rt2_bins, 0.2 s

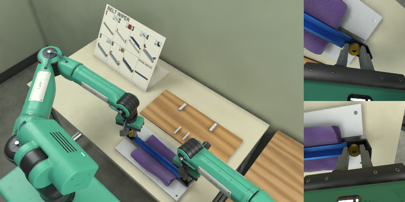R 449 -148 51, 0 0 -100, 5 -100 0, 25. L 448 156 52, 0 0 -100, -34 94 0, 25. Base. Camera 20 -370 1131, 45 42 -79, 67 -74 -1

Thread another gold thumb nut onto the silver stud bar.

0 128 128 128 127 129 41 255 128 128 128 127 129 42 255 128 128 128
